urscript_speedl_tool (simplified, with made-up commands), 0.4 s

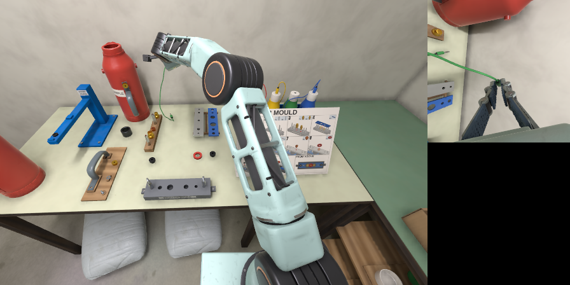R -198 350 847, -14 51 85, -41 -81 42, 13. Base. Head 0 47. Camera 693, 0 73 68, 100 0 0

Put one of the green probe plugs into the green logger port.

speedl(in_tool([-0.077, 0.206, -0.130, -0.16, 0.08, 1.00]), a=5)
rq_move(255)
set_base([0.000, 0.000, 0.000])
set_head([0.00, 0.00])
